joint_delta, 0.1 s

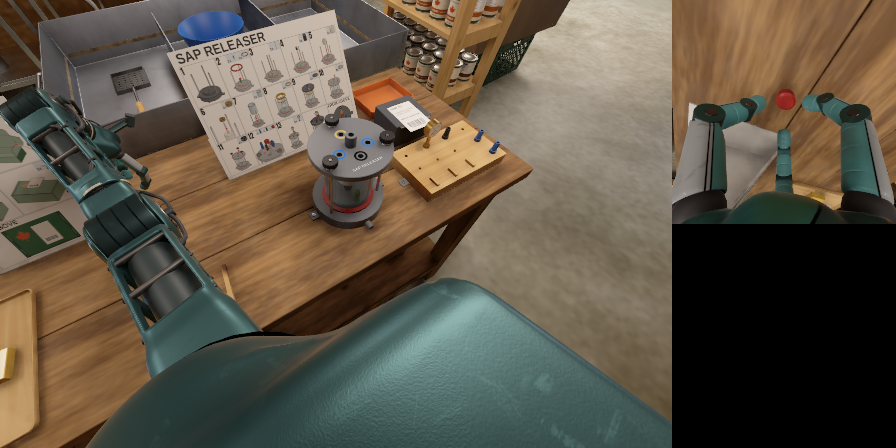R joints 0 70 40 -12 -72 -162, 736 -24 65, -1 0 -100, -95 31 1, 50, tips 0 -33 152, 29 17 152, -28 16 152. Torso joints 489. Base. Head -46 57. Camera 79 -50 570, 37 -39 -84, -72 -69 0

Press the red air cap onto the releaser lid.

R500501501500498500501t500500500i500500500m500500500 T491 B500500500
